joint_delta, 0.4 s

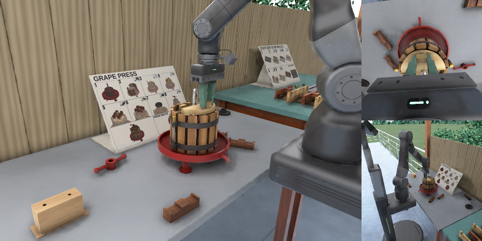R joints -28 25 109 0 46 28, 407 112 213, -1 0 -100, 1 100 0, 24. Torso joints 491. Base. Camera -105 741 440, 67 -67 -34, -70 -71 2

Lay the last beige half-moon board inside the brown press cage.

R500513507500480500476 B500500500
